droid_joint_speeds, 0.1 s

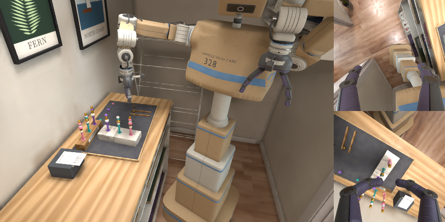R joints 106 50 -106 102 -84 9 89, 384 -357 275, 0 0 -100, 61 79 0, 24, tips 0 -21 130, 0 20 131. L joints 145 28 -113 107 -84 47 -109, 334 237 485, 0 0 -100, 0 -100 0, 126, tips 0 75 146, 0 -74 147. Torso joints 696. Base. Camera 1030 307 806, -70 -46 -54, -57 82 4

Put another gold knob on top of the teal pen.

[0.19, 0.30, -0.55, 0.37, 0.39, -0.10, -0.40, 0.81, 0.000, 0.000, 0.000, 0.000, 0.000, 0.000, 0.01, 0.00, 0.00, 0.00, -0.01, 0.01, 0.00, 0.00, 0.000, 0.000, 0.000, 0.000, 0.000, 0.000, -0.003, 0.000, 0.000, 0.00]
